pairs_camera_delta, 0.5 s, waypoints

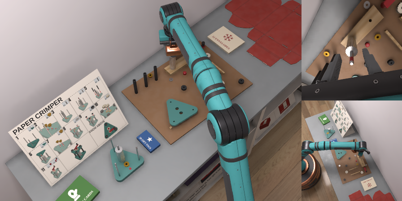R 100 -227 1686, 7 57 82, 100 -8 -3, 48. Camera 1403, -7 -57 -82

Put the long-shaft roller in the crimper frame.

position x=+1 y=+23 z=+34
